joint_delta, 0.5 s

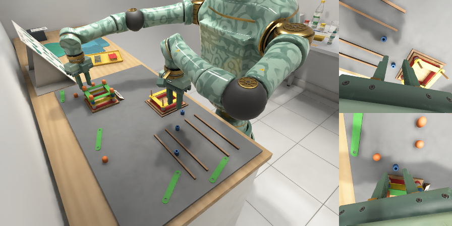R joints 97 21 -95 36 -118 102 42, 666 -281 69, 0 0 -100, -85 -52 0, 33. L joints 94 29 -86 121 124 -114 -30, 388 78 101, 1 -1 -100, 35 -94 1, 33. Torso joints 281. Base. Camera 665 624 550, -33 -70 -63, -90 44 -2

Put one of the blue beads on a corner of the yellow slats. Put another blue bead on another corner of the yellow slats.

R500501500502500500501500 L455591494502440530506500 B500500500
